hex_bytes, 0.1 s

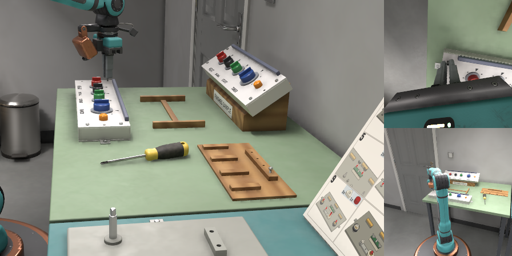R -252 387 1703, 0 100 0, 59 0 -81, 8. Base. Camera 448, 1 31 95, 100 -4 0

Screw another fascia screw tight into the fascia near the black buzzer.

80180081B800800800FFB800800800
